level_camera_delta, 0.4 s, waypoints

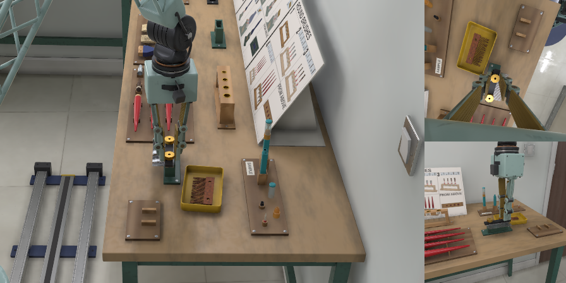R -57 1049 1463, 0 100 0, -98 0 -17, 25. Base. Camera 1136, 3 57 82, 100 -5 0

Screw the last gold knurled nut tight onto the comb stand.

R501500501500574500490 B500500500
